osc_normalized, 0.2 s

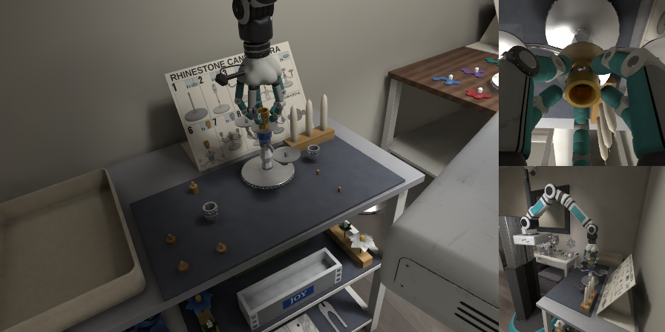R 647 -99 1043, 0 0 -100, 40 -92 0, 42, tips 0 -30 147, 27 -9 147, 17 23 146, -17 23 146, -28 -10 147. Base. Camera 85 414 1437, 63 -50 -59, -68 -73 -10

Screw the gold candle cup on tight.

[0.001, -0.005, -0.002, -0.003, 0.001, 0.629, 0.47, 0.000, 0.000, 0.000, 0.000, 0.000, 0.000, 0.000, 0.000, 0.000, -0.001, 0.006, 0.000, 0.000, 0.000, 0.000, 0.000, 0.000, 0.000]
